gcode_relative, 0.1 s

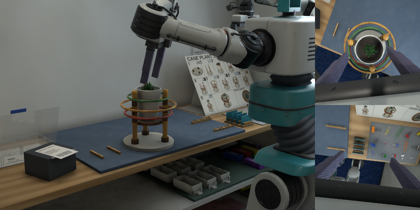R 436 -220 303, 0 0 -100, 0 -100 0, 128. L 402 325 266, 20 12 -97, 54 -84 1, 108. Base. Camera -804 1261 552, 75 -61 -25, -63 -78 0

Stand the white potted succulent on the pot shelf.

T2 G91 G1 X-13.4 Y-0.7 Z10.9 A0.2 B-2.1 C-0.1 S108.0
